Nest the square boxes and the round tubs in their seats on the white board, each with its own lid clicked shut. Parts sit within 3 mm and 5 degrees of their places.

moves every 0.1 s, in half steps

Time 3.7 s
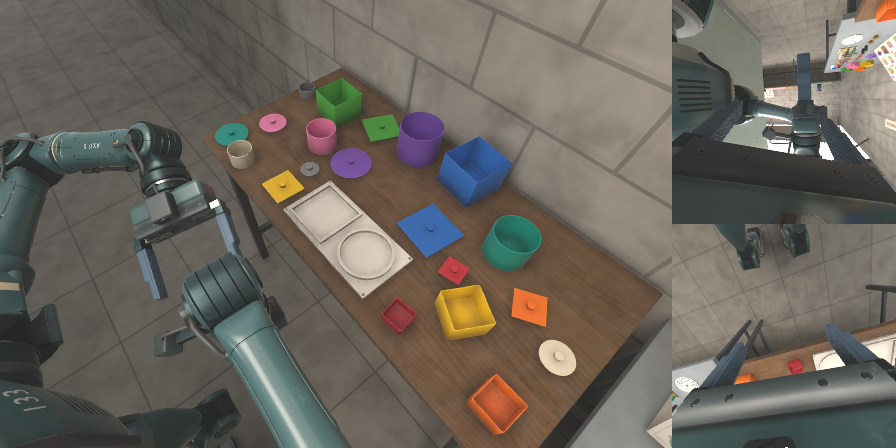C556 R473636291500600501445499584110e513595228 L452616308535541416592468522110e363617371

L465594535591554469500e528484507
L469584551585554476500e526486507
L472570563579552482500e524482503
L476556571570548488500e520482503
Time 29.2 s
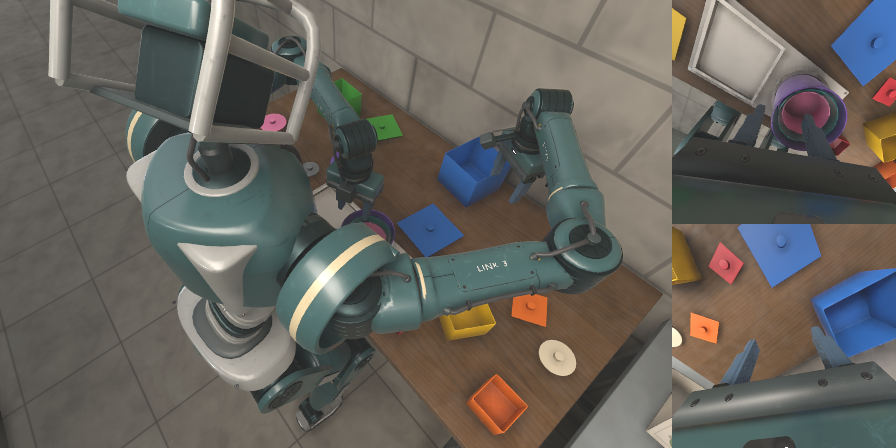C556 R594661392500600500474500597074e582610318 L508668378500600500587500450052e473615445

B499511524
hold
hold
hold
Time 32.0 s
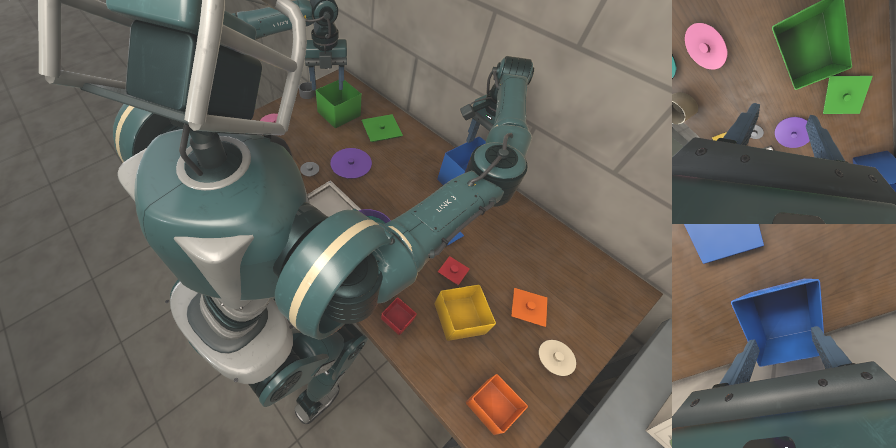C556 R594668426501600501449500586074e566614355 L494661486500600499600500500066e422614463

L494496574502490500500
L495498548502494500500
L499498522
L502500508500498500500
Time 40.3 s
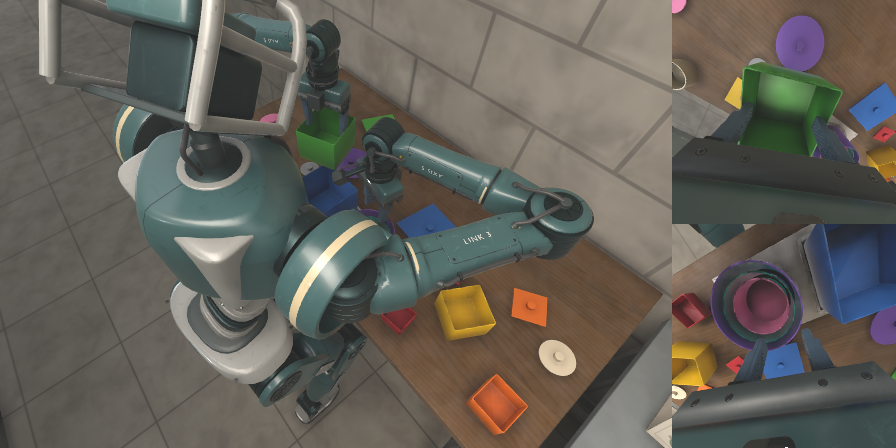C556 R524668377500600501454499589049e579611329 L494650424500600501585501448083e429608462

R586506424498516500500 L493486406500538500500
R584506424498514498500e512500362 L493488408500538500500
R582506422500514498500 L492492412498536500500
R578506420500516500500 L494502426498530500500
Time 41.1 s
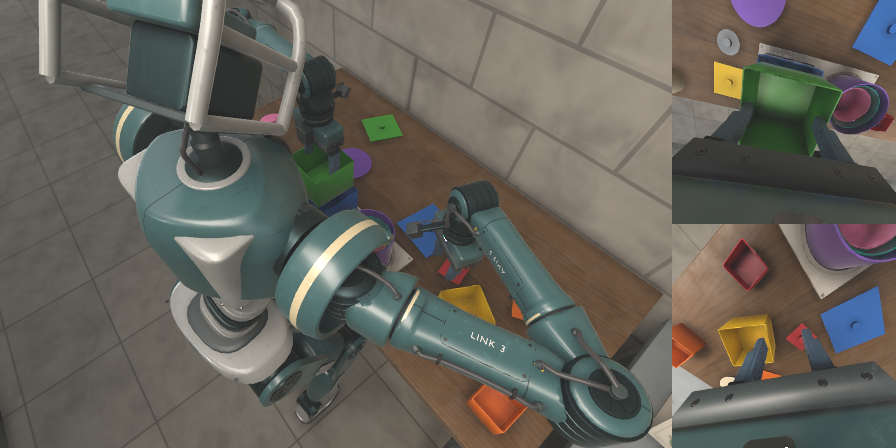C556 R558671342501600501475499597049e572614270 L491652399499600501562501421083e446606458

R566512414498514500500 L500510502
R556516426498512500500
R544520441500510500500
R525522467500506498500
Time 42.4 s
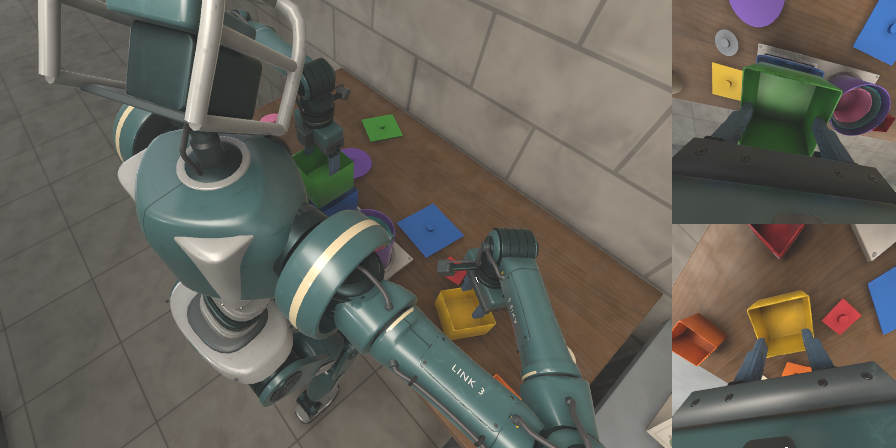C556 R569679327502600501483499599049e559614252 L491654400500600500562500421083e446608458

R500542500 L502560500e500528502
R500546500e508504510 L500580500
R500538500e506508508 L498590500
R500524500500500500520e504508506 L500586500
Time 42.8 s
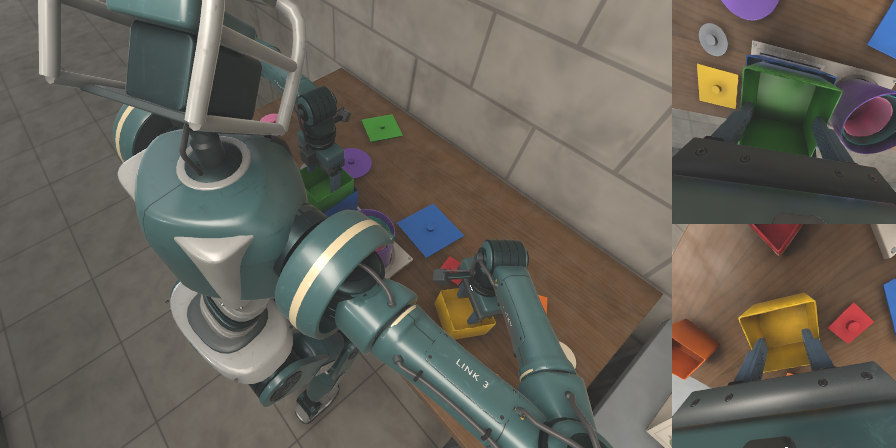C556 R569688327501600500483500599049e560615254 L491669399500600500562500421083e446617459

R500512500e502500504 L500562500
Re500500502 L500540500
R500502500 L500522500
L500512500
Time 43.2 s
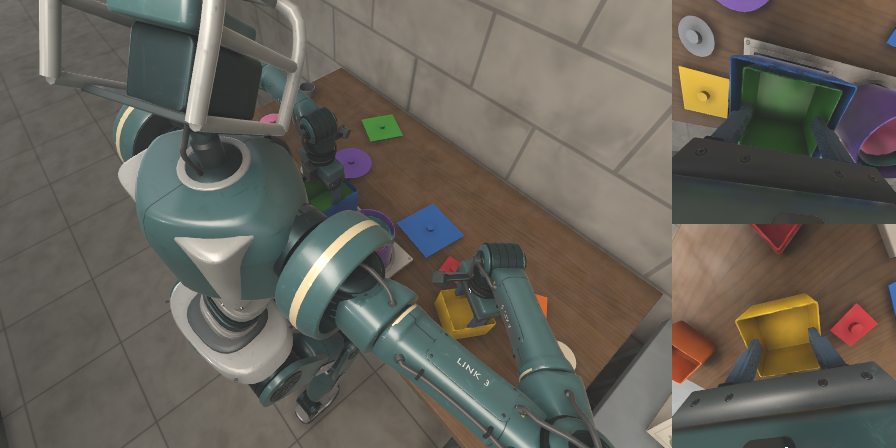C556 R569689327501600500483500599066e561615254 L491679399500600500561500421083e445622459

hold
hold
hold
hold
R500486500 L500500500
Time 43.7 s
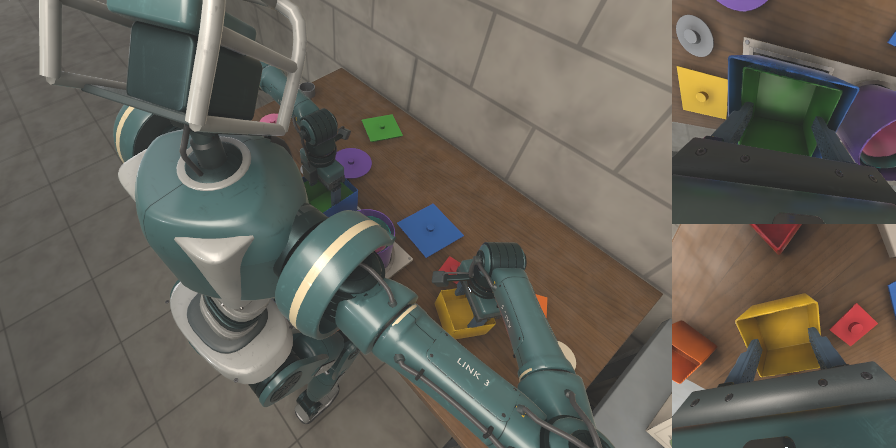C556 R569689327501600500483500599066e561615254 L492680399500600500561500421083e445623459

R500468500 L500502500
R500436502 L498504500
R498410504 L498504500500500500490
R490400516500498500500 L500502500500500500490
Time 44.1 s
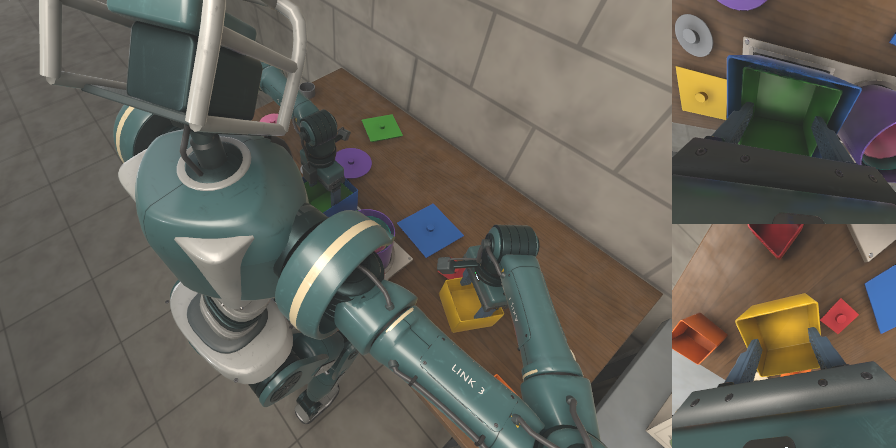C556 R569674327502600501483499599066e559614252 L491681399500600500561500421078e445623459

R477404533500494500500 L500498500500500500490
R460422555500490500500 L500498500500500500497
R446442573500488500500e562486580 L500494500
R436464582498486502500e567478602 L500484500e502492500
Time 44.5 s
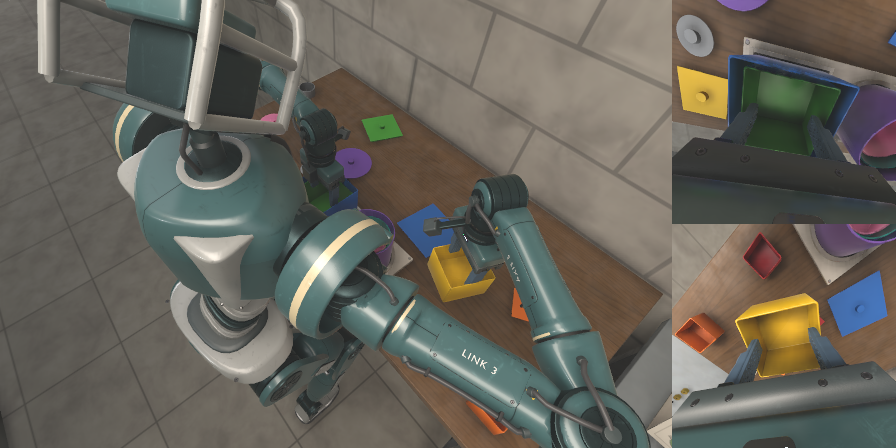C556 R560659340501600501476499597066e568613263 L491679399500600500562500421070e445623458

R430478588500486502500 L500470500e502478502
R428486588500486500500 L498450500
R424490586500484500500 L496434506500498500500
R422494584500484500500 L485448522500494500500
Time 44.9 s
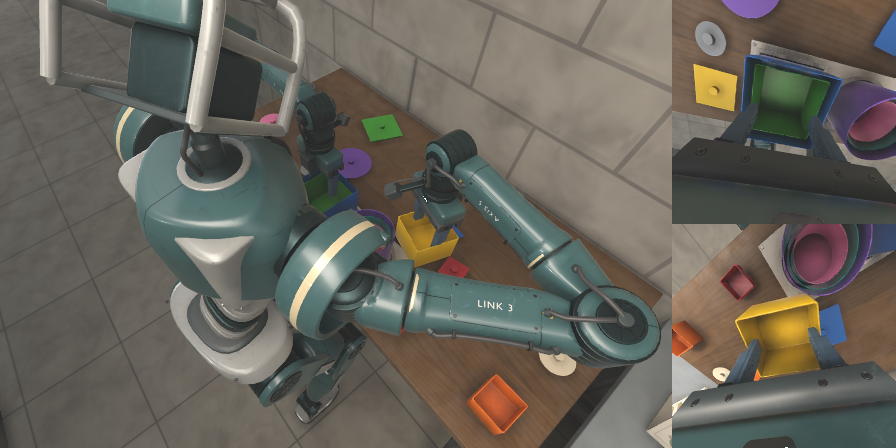C556 R544656358501600500465500594066e579608289 L491669400500600500562500422070e445617459

R418494582500484502500 L475470541500492500460
R416492580502484502500e500476636 L456492565500486500500
R416492578502484500500e486474636 L442506580500482500500
R414492576502484500500e474478631 L430514586500480500500
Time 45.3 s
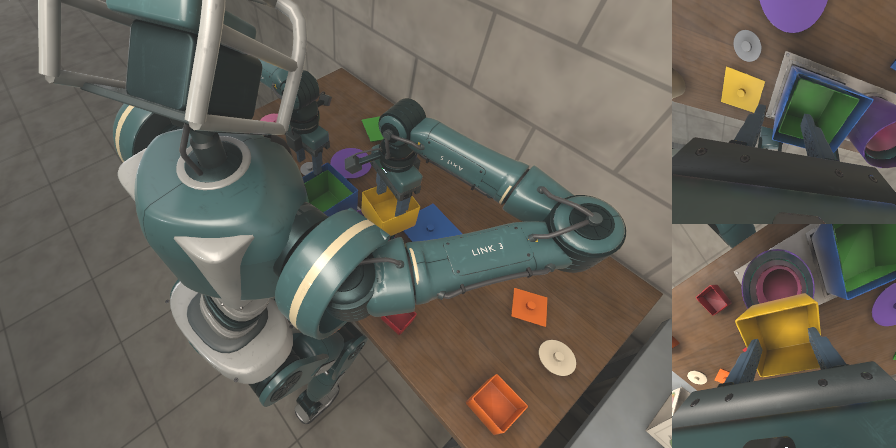C556 R526655375501600500455500589066e580603319 L481668415500600500570500429046e427615463

R410492574500484500500 L426514586500480500500
R410492570500484500500 L422514582500480500500
R408492569502484500500 L418514580500480502500
R406498567502484502500 L412514574502480502500
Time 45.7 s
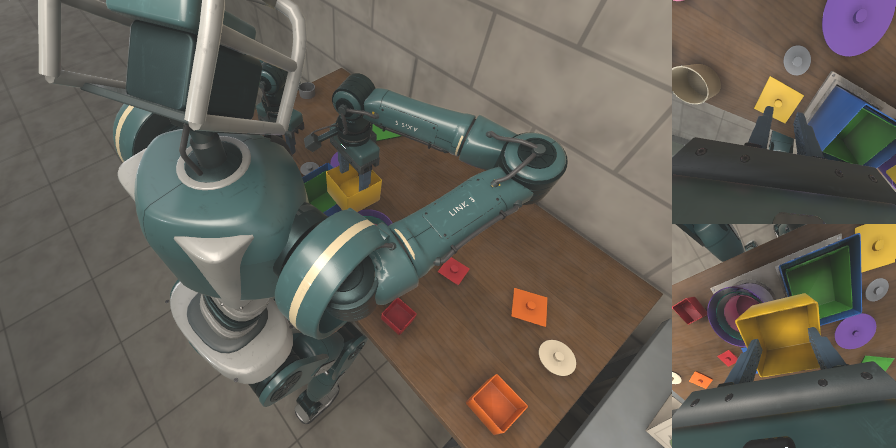C556 R507653390501600501445500583066e571600345 L464671432500600500580500440030e397616460

R408504561500484502500 L410512570502480500500
R421516550500488500500 L406512563500480500500
R441526536502490500500e448504555 L402514559500480500500
R467530519 L402518553500480500500
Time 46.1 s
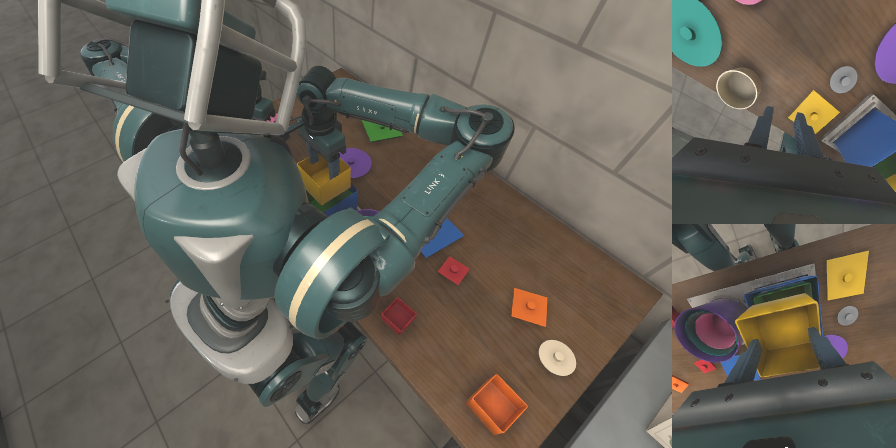C556 R492657400501600500438500578066e558601362 L444674446501600500588499452030e371615446

R490528506 L403522547500482502500
R500520500 L413528540500484502500
R500512500 L431532530502486500500
L460530517
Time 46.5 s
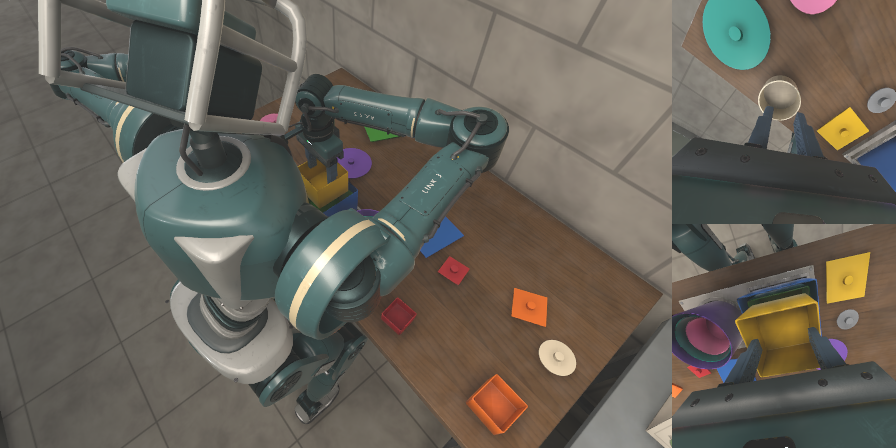C556 R491661400501600501438500578066e557603364 L428680453500600500593500463030e357612431

L486526506
L500518500
L502512498
hold
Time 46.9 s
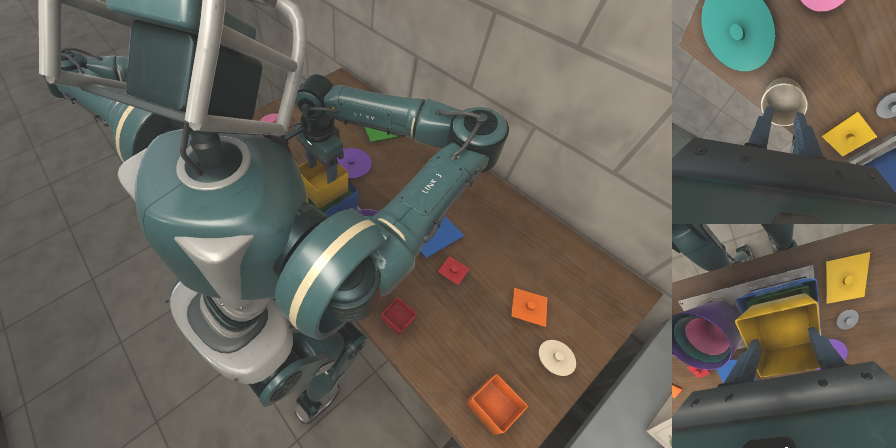C556 R491661400500600501438500578066e557603364 L427683453500600500593500463030e357612430

hold
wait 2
R502512500 L500512500
R502528500500498500500 L500526500
R502550500 L500542500
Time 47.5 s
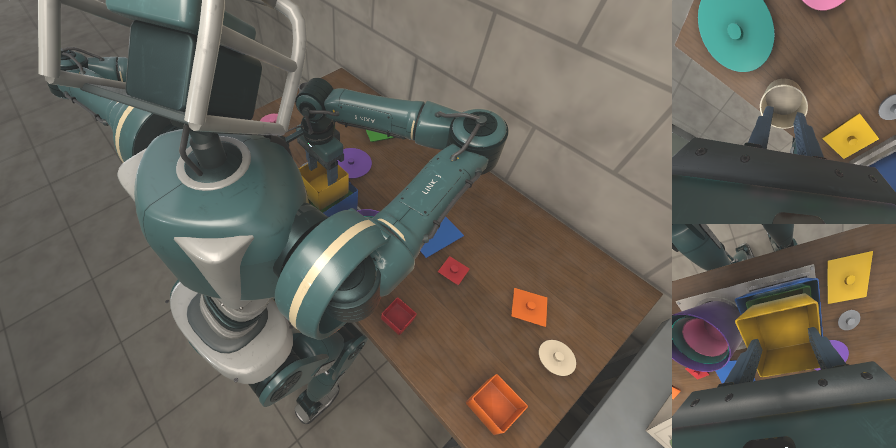C556 R491664400500600501437499578066e557604364 L427686453500600501593500463030e357612431

R500568500 L500546500
R500574500 L500538500
R500570500 L500524500500500500517
R500552500 L500512500
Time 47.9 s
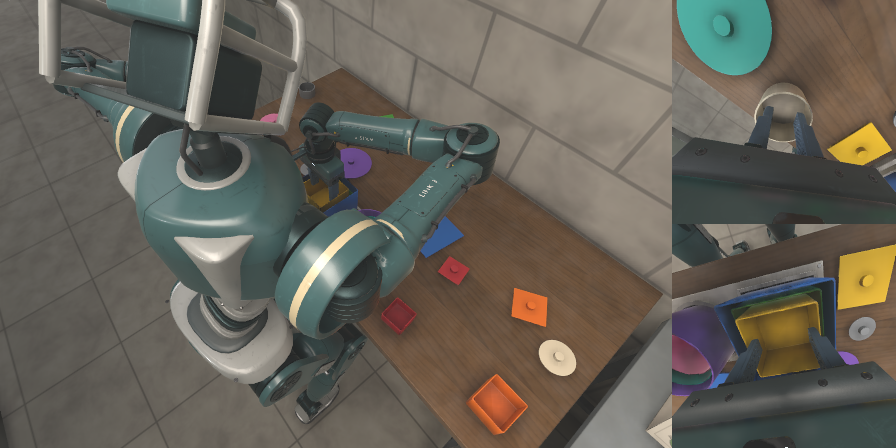C556 R492678401501600501437500578066e557612365 L427693453500600500593500462030e359613433

R498532500 L500506500
R500518500
R500510500
hold
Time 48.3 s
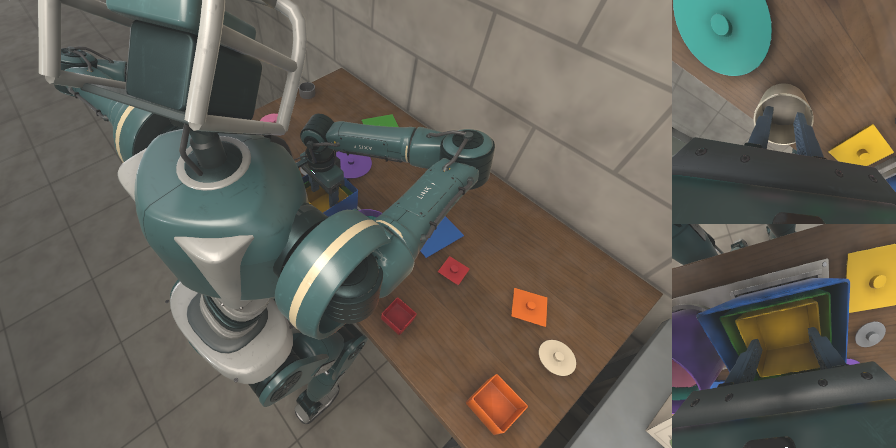C556 R491683401501600501437500578066e557615365 L427694453500600500593500463034e359613434

hold
hold
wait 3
R500502500
R500504500
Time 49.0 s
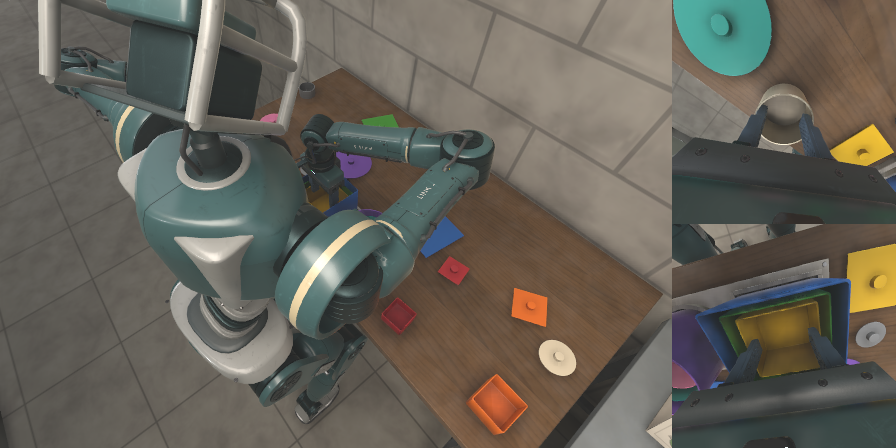C556 R491684401501600501437500578066e557615365 L427694453500600500593500463046e359613434

R500506500
R500504500500500500490 L500498500
R500500500500500500490 L500486500
R500498500500500500490 L502470498e492502492
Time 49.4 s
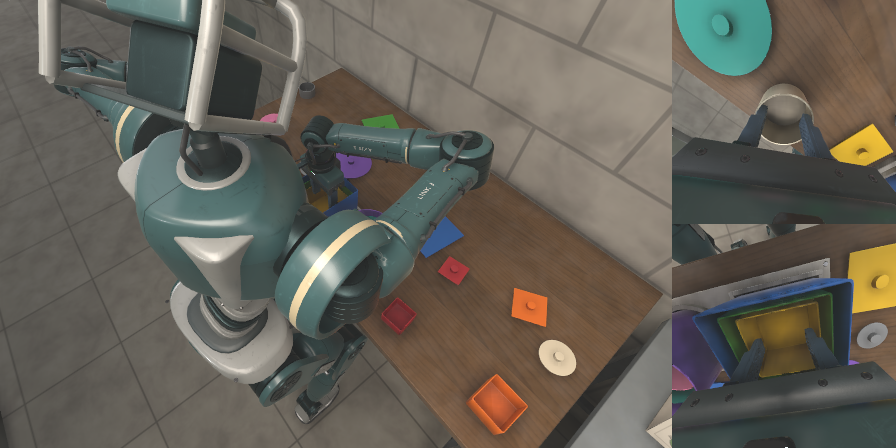C556 R491684401501600501437500578056e556615365 L427693453500600500593500462046e359613433

R500496500500500500497 L512442494e494504494
R500494500 L524420489500502500500e500506502
R500484500 L549414479500506500500
R500470500 L571426468498510500500
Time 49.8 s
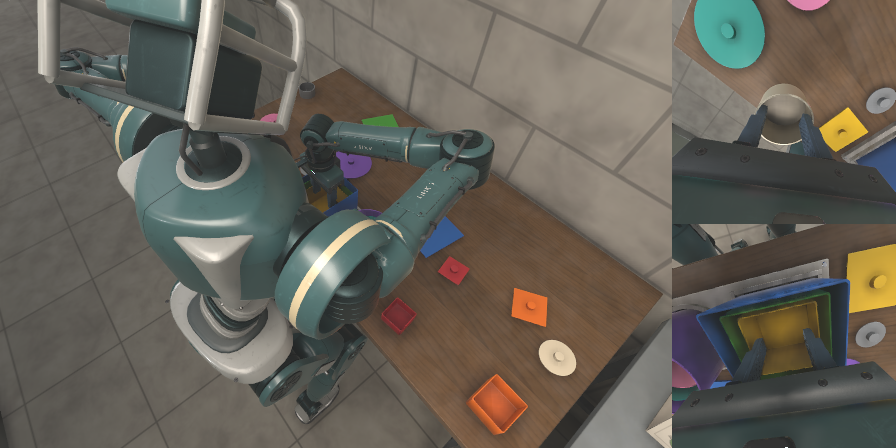C556 R491683401501600501437500578053e557614365 L433678451500600501592500461046e360614434

R500444500 L585444458498512500500
R504424500500502500500 L593458451500512500500
R514432492500504500500 L596468445500512500500
R528452487500510500479 L598474443500514500500
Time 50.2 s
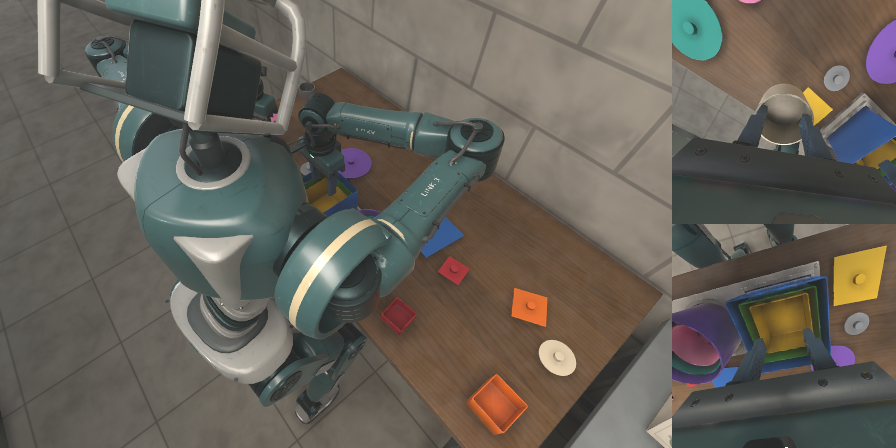C556 R492669400501600501438499579053e558607363 L451668441500600500588500453046e377615450

R555478474500518500500 L596476441500514500500
R577496460500526500500 L592476437500514500500
R591506449500532500500 L590476430500514500500
R596508443498534500500 L588476428500514498500e633476526
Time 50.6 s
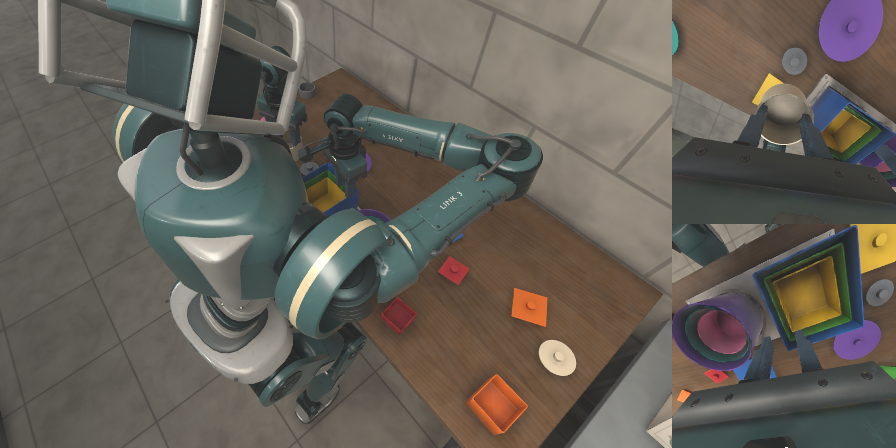C556 R507667392501600501453499588032e569606350 L471663427500600501583501444046e405615461

R596508439498534500500 L584476426498512498500e634472512
R592508435500532500500 L580476422498512500500e634478500
R590510430500534500500 L578476418500514500500e632480490
R586508428500534500500 L576474418500514498500
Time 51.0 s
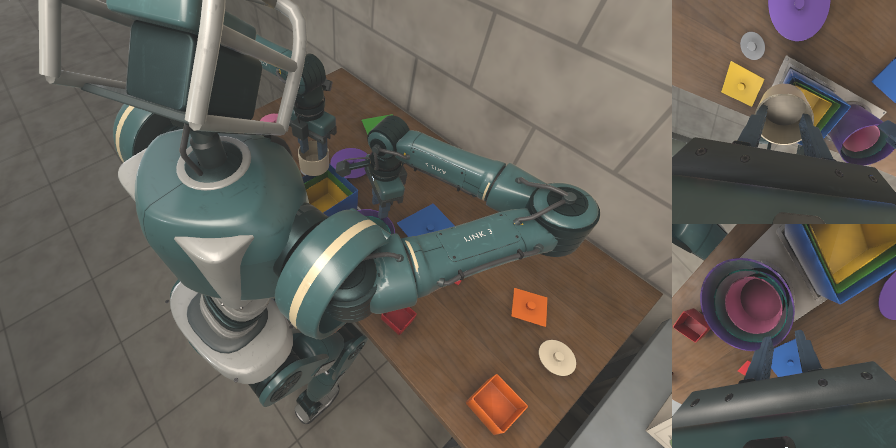C556 R527669378500600501476499597032e580608325 L488658411500600501577501437046e434609462

R582508426498534498500e518502372 L572474414500514498500
R578508422498534498500 L568476412500514500500
R576508418500534500500 L567478410500514500500
R574508412500534500500 L563480408498512500500
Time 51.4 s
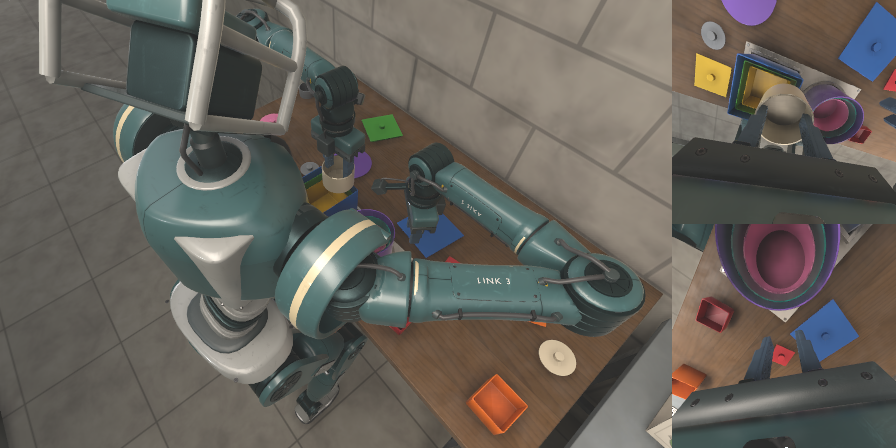C556 R544670362501600501501499600032e581610296 L503653392500600501571501429046e459605452

R569508410498534500500 L561486404498512498500
R563508408498532500500 L555500405500514498500
R559508406500532500500 L546524419500512498500
R557508402500534498500 L536546435500508500500
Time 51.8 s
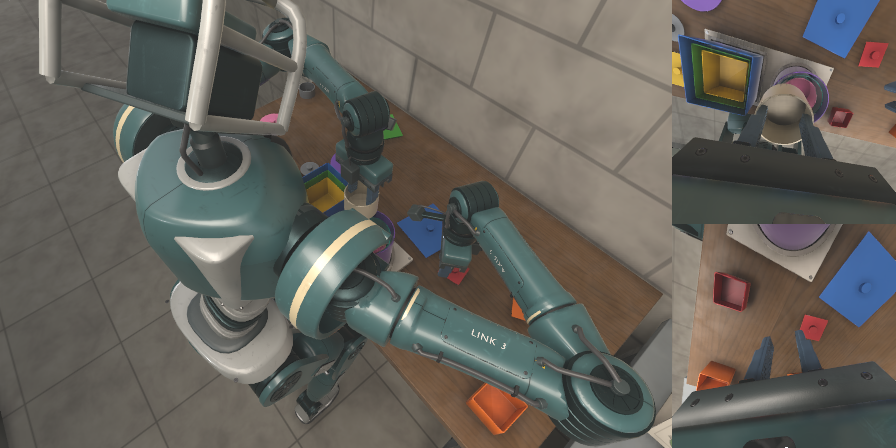C556 R558672342500600501525499597032e571614267 L514653373500600501564501423046e477604437

R551508401498534498500 L521566461498506500500
R547508397498534500500 L511574480
R541508397500534500500e402518413 L502560492
R537508395500534500500e402520427 L500538496
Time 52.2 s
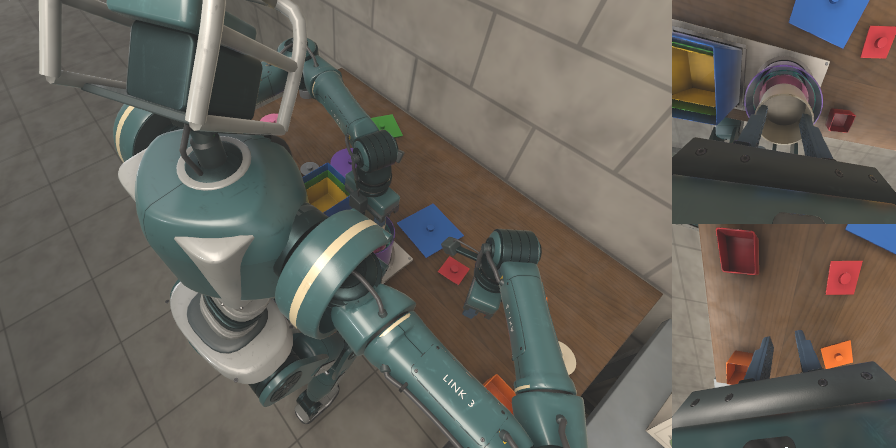C556 R568674320501600501549499587032e552617246 L517667367500600500562500421046e482611433

R533510393500534500500e402516439 L500520500
R529510391498534500500e403512449 L500510502
R525510393498534498500 L500504502
R521512395500532498500
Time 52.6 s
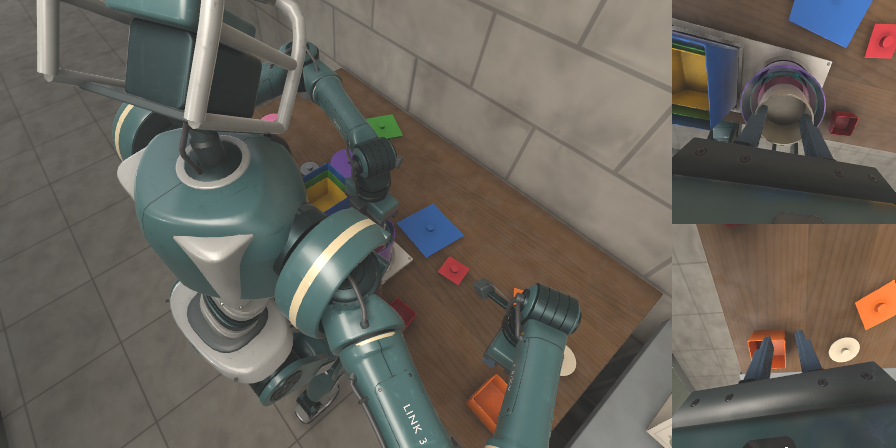C556 R574676297501600501569499572032e531620235 L517670367500600500562500421046e482612433

R517518406500528500500
R510520428498522500500e450506487
R505522460498512500500
R502522486
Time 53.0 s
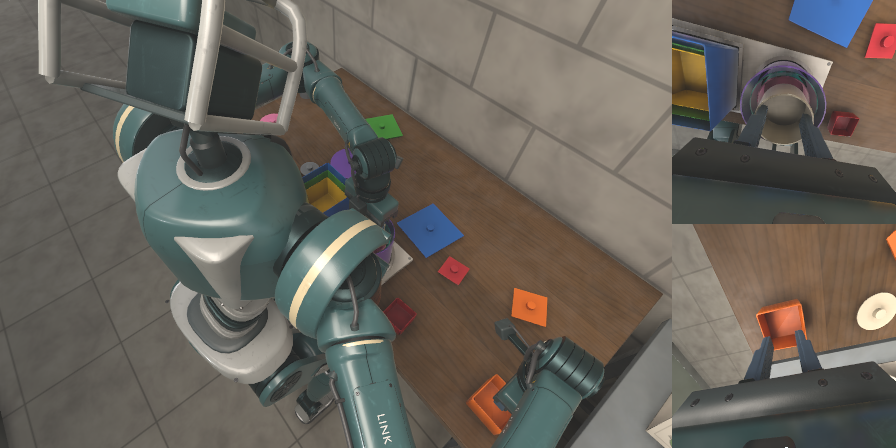C556 R576680282501600500580499561032e519620232 L517670367500600500562500421046e482612433

R500516498
R500510500
hold
hold
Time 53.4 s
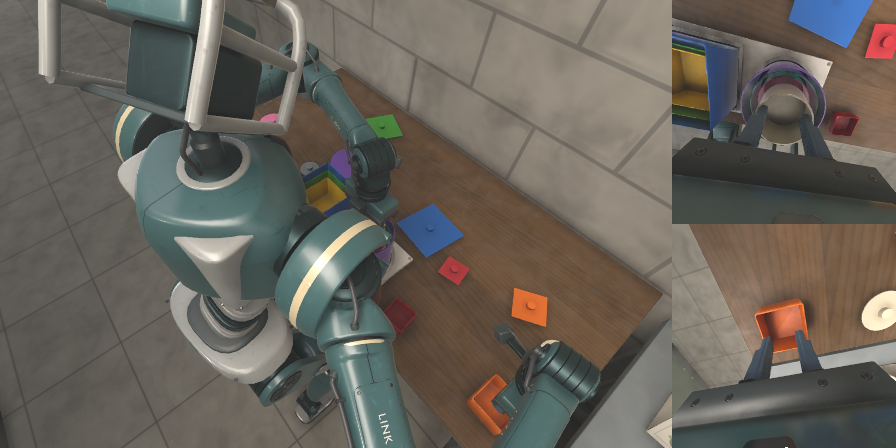C556 R577683281501600500580499560032e520620232 L517670367500600500562500421046e481612433

hold
R500514500 L500516500
R500528500 L500534500
R500540500 L500558500
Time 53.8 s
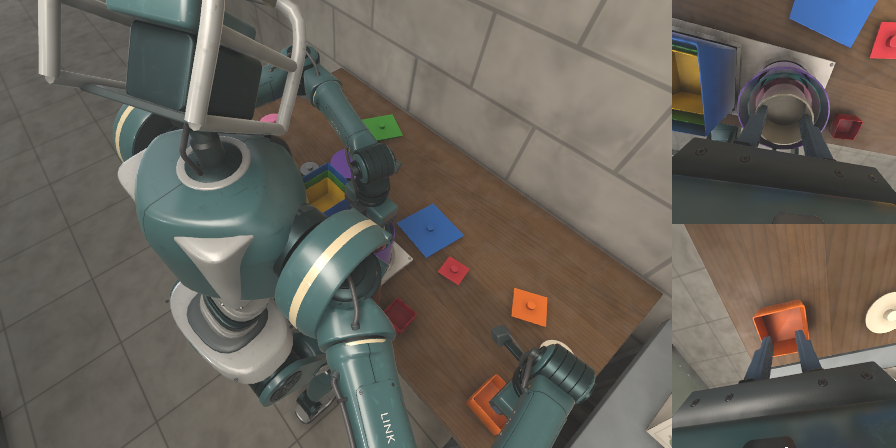C556 R577687281501600500580499561032e520620232 L517675367500600500562500421046e482614433

R500546498e506508502 L500572500
R500538498 L500564500
R500524500500500500520 L500544500
R500512502 L500526500
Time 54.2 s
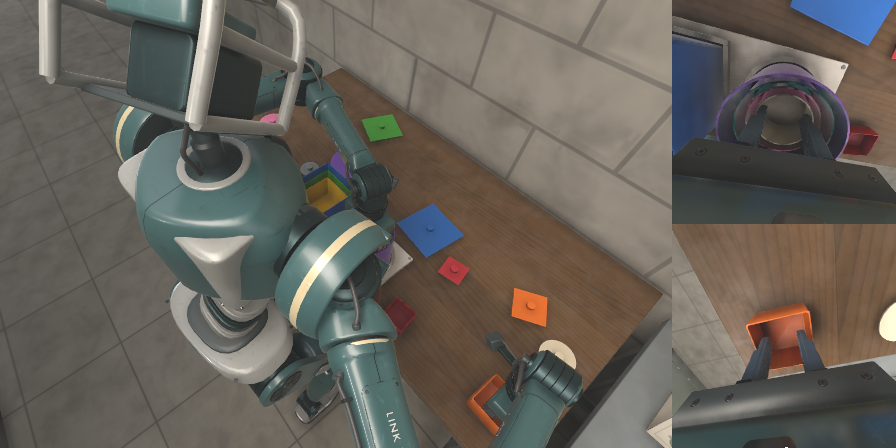C556 R577694281501600500580499561041e521621232 L517687367500600500562500421046e482620432

R500506500 L500514500
L500506500
hold
hold
hold
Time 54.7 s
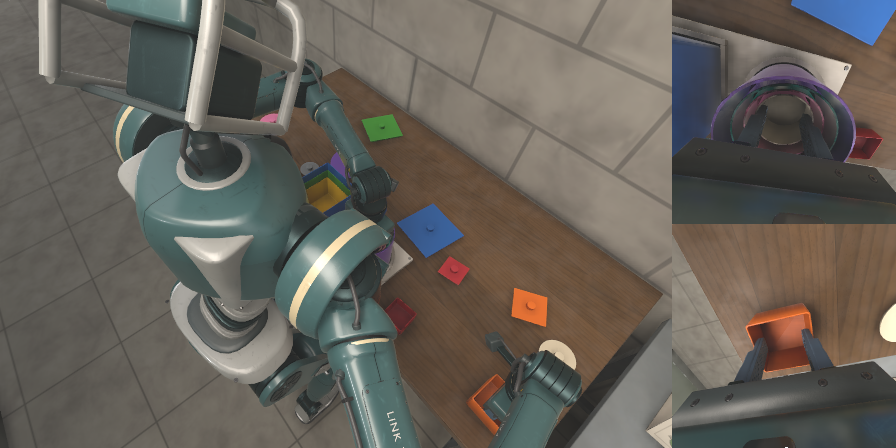C556 R577694281501600500580499561049e522621232 L517688367500600500562500421046e482621432

R500488500 L500500500
R500472504 L500502500
R498452518500506500500e500502500 L500504500
R495440538500512500500 L500504500500500500490
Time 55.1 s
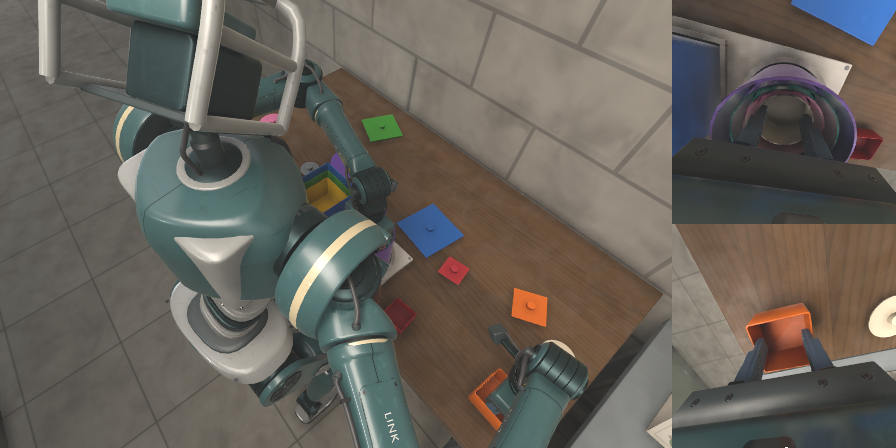C556 R576687283501600500581499558049e521621232 L517688367500600500562500421046e482622432

R492440566500518500500 L500502500500500500490
R488450590500524500500 L500500500500500500490
R481460602500530500500e577500526 L500498500
R477468605500532500500e587502536 L500494500
